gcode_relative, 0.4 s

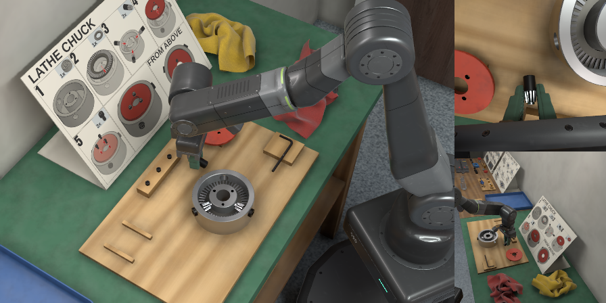R 465 -287 36, 0 0 -100, 58 82 0, 17. Camera 715 488 1147, -23 -55 -80, -92 39 -1

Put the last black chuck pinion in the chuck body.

G91 G1 X3.0 Y-2.6 Z-5.9 A0.1 B0.1 C0.0 S24.6
